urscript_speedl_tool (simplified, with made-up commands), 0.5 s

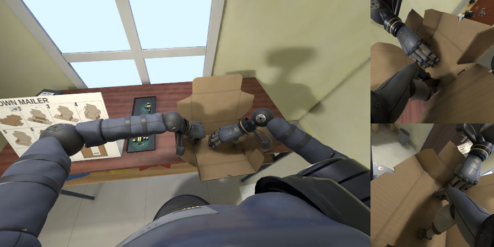R 184 573 284, -3 100 2, -99 -3 -11, 96, tips 15 -12 122, 21 106 124, 4 107 125, -12 107 122, -28 104 102. L 44 555 309, -9 97 21, -99 -6 -14, 0, tips 15 -40 124, 21 -53 126, 5 -51 124, -12 -49 121, -27 -48 108. Base. Head -16 54. Camera 1408, 0 81 59, 100 0 0

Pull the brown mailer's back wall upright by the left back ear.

right: speedl(in_tool([0.000, 0.000, 0.000, 0.00, 0.00, 0.00]), a=5)
right: rq_move(0)
right: set_thumb([0.000, 0.000, 0.000])
right: set_index([0.000, 0.000, 0.000])
right: set_middle([0.000, 0.000, 0.000])
right: set_ring([0.000, 0.000, 0.000])
right: set_little([0.000, 0.000, 0.000])
left: speedl(in_tool([0.026, -0.002, 0.034, -0.06, -0.41, 0.02]), a=5)
left: rq_move(255)
left: set_thumb([-0.001, -0.001, 0.001])
left: set_index([0.001, -0.001, 0.001])
left: set_middle([-0.002, 0.000, 0.000])
left: set_ring([-0.001, -0.003, 0.000])
left: set_little([0.000, 0.000, 0.000])
set_base([0.000, 0.000, 0.000])
set_head([0.00, 0.00])
